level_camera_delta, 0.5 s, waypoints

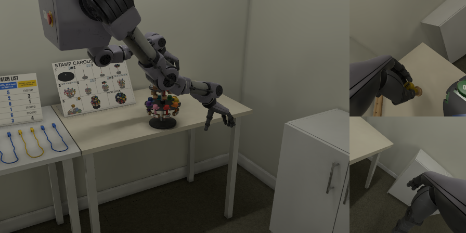R 201 717 1513, 0 100 0, 87 0 49, 96, tips 15 -12 123, 26 105 124, 5 106 125, -16 106 122, -40 102 103. L -12 587 1867, 0 100 1, -87 0 -50, 18, tips 15 -30 124, 22 -62 125, 5 -63 125, -12 -42 58, -28 -39 53. Base. Camera 1608, 0 41 91, 100 -1 0

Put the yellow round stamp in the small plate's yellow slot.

R500500500 L545483398499526500484t501494498i500503499m500504498r500500500l500501499 B500500500
